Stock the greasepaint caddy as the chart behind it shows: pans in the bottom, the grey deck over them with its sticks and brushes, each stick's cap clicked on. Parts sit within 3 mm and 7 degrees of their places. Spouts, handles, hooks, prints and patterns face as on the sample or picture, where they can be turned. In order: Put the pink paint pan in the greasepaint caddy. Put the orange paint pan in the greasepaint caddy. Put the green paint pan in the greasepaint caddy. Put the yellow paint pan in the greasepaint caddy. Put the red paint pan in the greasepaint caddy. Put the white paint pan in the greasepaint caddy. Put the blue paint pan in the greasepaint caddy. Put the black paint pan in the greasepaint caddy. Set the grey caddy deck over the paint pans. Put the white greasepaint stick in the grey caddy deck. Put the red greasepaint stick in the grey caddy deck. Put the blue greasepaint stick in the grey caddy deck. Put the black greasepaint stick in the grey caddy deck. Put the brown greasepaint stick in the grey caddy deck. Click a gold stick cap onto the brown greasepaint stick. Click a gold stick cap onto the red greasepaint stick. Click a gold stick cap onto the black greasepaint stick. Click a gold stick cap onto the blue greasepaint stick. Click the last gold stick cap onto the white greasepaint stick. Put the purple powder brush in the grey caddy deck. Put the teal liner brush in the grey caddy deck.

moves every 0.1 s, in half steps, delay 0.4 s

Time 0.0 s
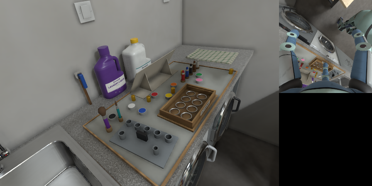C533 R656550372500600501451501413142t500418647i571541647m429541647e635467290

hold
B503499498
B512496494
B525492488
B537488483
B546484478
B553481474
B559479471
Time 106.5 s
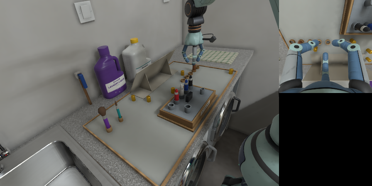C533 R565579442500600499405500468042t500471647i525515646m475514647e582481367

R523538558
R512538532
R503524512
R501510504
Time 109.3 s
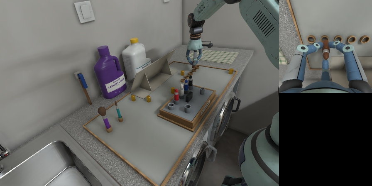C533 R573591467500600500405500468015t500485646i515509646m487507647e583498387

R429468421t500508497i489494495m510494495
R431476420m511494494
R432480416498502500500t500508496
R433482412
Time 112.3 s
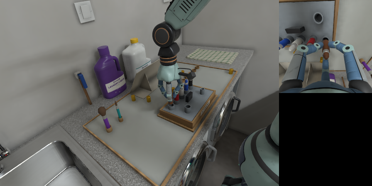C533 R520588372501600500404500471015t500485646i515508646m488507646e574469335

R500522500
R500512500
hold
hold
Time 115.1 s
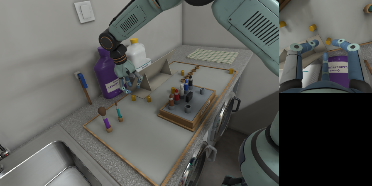C533 R476591405514598514402512516042t500471646i525514647m475514646e536500355

hold
R502500500
hold
hold
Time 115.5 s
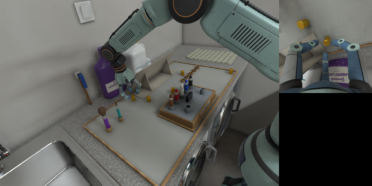C533 R475600408514598516403511520042t500471646i525514647m475514646e534504357

R502516500t500505500i496498500m504498500
R501530498
R501538498t500505500i496498500m504498500
R502532500t500505500i496498500m504498500
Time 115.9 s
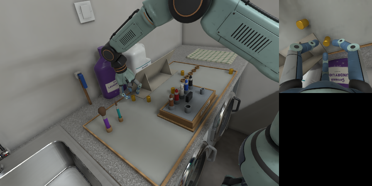C533 R475600408514598516403510520042t500471646i525514647m475514646e534503357

R500520500t500505500i496498500m504498500
R500508500t500505500i496498500m504498500
Rt500505500i496497500m504497500
Rt500505500i496497500m504497500
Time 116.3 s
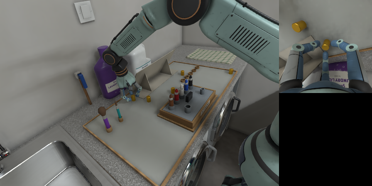C533 R476606408514598516403511520032t500476646i521512647m479512647e533506358

Rt500505500i496497500m504497500
Rt500501500i498499500m502499500
Rt500503498i494497497m505497497
Rt500508496i489494494m511494494
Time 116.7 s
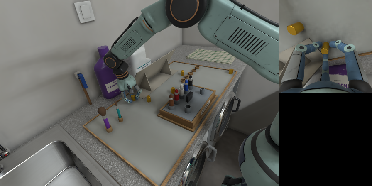C533 R476608408514598516403511520021t500483646i517509647m483510647e533506358

R500498500t500511495i486492492m514492492
R500484500t500510495
R501468498499500502500
R505446488497500503500
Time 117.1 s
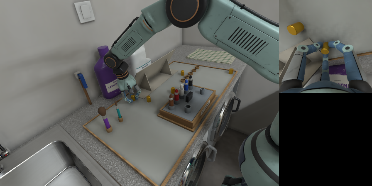C533 R476608408514598516403510520018t500484646i515508647m485509647e533506358

R511428477m512492493
R519422454498500500500
R529424435497500503500
R541438424
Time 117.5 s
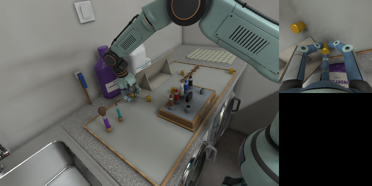C533 R476603407513598515402510520016t500485646i515508646m486508646e535502356

R552450419496500501500
R563462421496500501500
R575472428
R588480439496500501500
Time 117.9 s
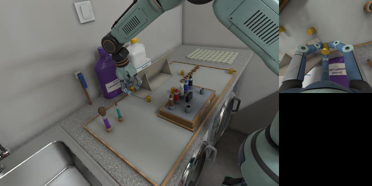C533 R482585394511599513402508519016t500485646i515508646m486508646e545488348

R597486451
R600492465496502501500
R593496475496502501500
R570500485
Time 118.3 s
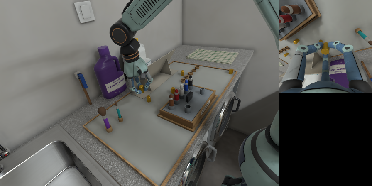C533 R495579380509599512402507519016t500485646i515508646m486508646e561475338

R545506491
R522506497
R508504500
R500502500
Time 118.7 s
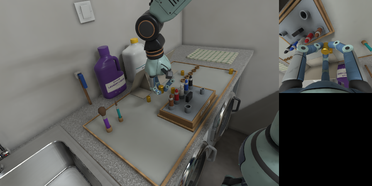C533 R517578373507599510402505520016t500485646i515508646m486508646e576468332

hold
hold
hold
R502510500t500516491i479488486m520488487
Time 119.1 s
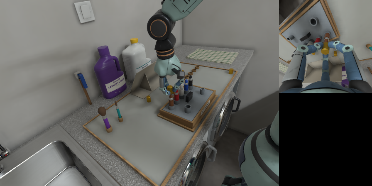C533 R520579372508599510402506520016t500485646i515508646m486508646e577467331

R503518497t500525484i469482475m530482476
R503524497t500525484i468482474m531481475
R501526498
R500524500
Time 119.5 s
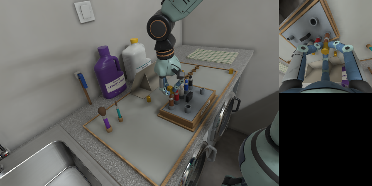C533 R520579372508599510402506520015t500486646i514508646m486508646e577467331

R500522500
R500522500
R502524500
R502522500
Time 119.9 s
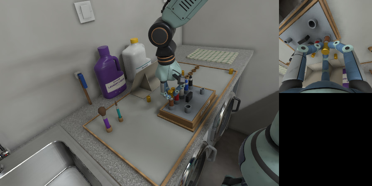C533 R520585371508599510402506520014t500486645i514508645m486508645e575468333

R500526500
R500526502
R502520501i471483478m532484476
R502508501
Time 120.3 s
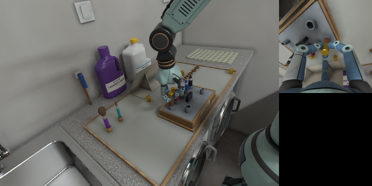C533 R520588371508599510402506520014t500486645i513507644m485507645e573469333

R502498501
R500490502
R500484502
R500486500
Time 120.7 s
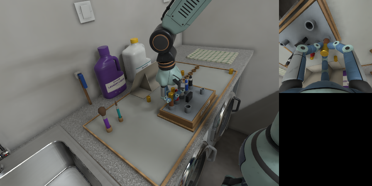C533 R520588371508599510402506520014t500485645i512507643m485506645e573469333

R500492500
hold
Ri470483477m532483475
hold
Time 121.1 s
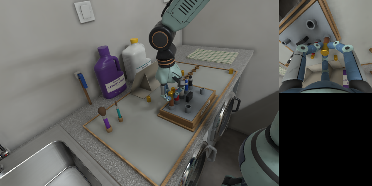C533 R520585371508599510402506520014t500485645i513507644m485507645e574469333

hold
R500508500t500521488i475487483m526486482
R502514500t500516491i480490488m521489487
R502514500t500513493i484492491m517491490
R500508502t500511495i487493493m515492492
Rt500509496i489493494m514493493
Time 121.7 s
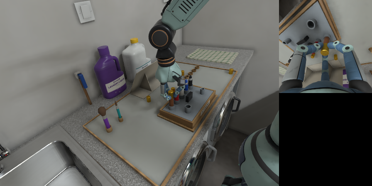C533 R520586372508599510402506520014t500485645i513507644m485507645e574469333

R500502500t500508496i490494495m512494494
Rt500508497i491495496m511495495
Ri491496497m510496496
Rt500505498i495498498m506498497
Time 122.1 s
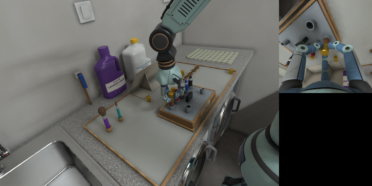C533 R520587372508599510402506520015t500484646i513507644m484507646e573469333

R500504502498500500500t500502499i498499499m502499499
Rt500499500i501500500m499500500
R500502502497500503500t500497500i502501500m498501500
R500500500t500495500i504502500m496502500
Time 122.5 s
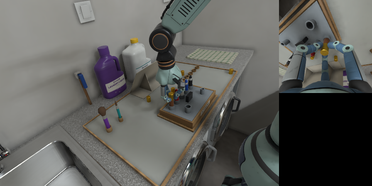C533 R520587371508599510402506520016t500484646i513507645m484507646e573469333

R500488500497500503500t500487500i511506501m491507500
R500472500497498503500t500490500i510506501m493506500
R500456500i506504501
R497448505499498502500
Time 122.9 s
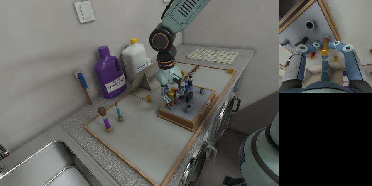C533 R520588372507599508402505520020t500482646i515508645m483508646e573469334

R486460518497494503500m499501501
R473482533496492501500
R456498554496488501500
R445508567496482501500i501500501
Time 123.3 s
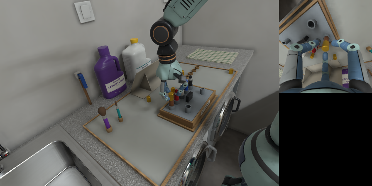C533 R520581372505600506402504519041t500471646i524514646m475514646e578467331

R440518575497478503500
R440528575497478503500
R445542569499478502500
R450556564499476502500
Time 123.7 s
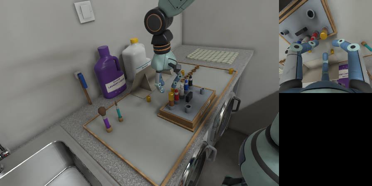C533 R511577382503600503400503509042t500471646i525514646m474514647e571471337

R461568549499480504500
R475572531499486504500
R489562515499490502500
R495544505500494502500
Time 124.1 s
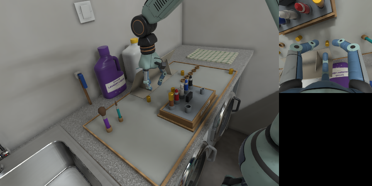C533 R501584396502600501400502494042t500471646i526514647m474514647e557480350

R498526500
hold
R500502500
hold
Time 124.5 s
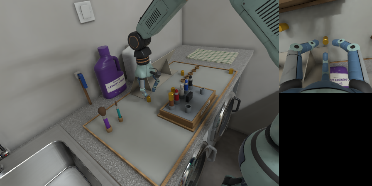C533 R496598402501600499401500483042t500471646i526514647m474514647e551487356

hold
hold
R502516500t500505500i495498500m505497500
R502530500
R502536500t500505500i495497499m505497499
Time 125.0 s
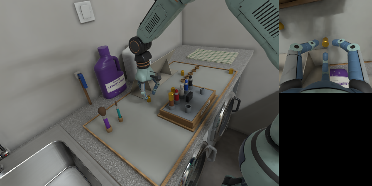C533 R496600402500600500401500483042t500471646i526514647m474514647e551488356

R500532500t500505500i495497499m505497499
R500522498t500505500i495497500m505498500
R500508498t500505500m504498500
Rt500505500i496498500m504498500
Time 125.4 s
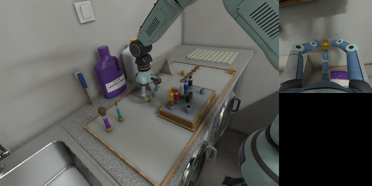C533 R496605402500600500401500483033t500476646i521512647m479512647e549490358

Rt500505500i495497500m504497500
Rt500505500m504498500
Rt500501499i498499499m502499499
R500498500t500505497i493496496m508496496
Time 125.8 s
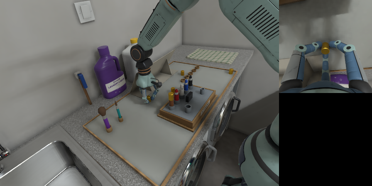C533 R496608402500600500401500483021t500482646i516509647m484509647e548491358

R500488500500498500500t500509495i488493493m512493493
R500474500t500511495i486492492m514492492
R504454499500496500500
R511436493500494500500i487493493m513493493
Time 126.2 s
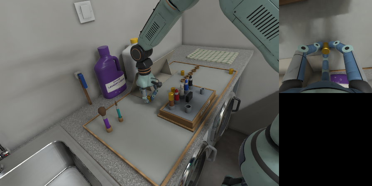C533 R496608402500600500401500483017t500484646i515508647m485508647e548491358

R523424484500492500500
R535420477500490498500
R551426467500490498500
R562438458498488500500
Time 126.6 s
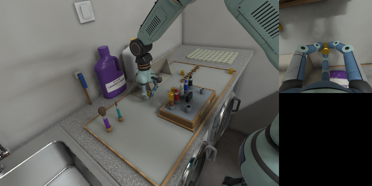C533 R497598401500600500402500480016t500485646i514508646m486508646e552486355

R572454451498488500500
R576470448500488498500
R574482451500490498500
R567490454500492498500
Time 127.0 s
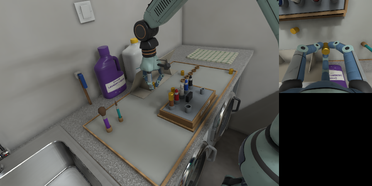C533 R509581393499600500404499471016t500485646i514508646m486508646e565475346

R551498467
R533504477498498499500
R516506490
R503506497
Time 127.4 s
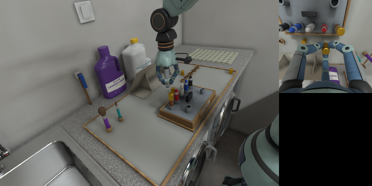C533 R524578383500600501406500465016t500485646i514508646m486508646e578468335

hold
hold
hold
R500508500t500512494i484490490m516490490
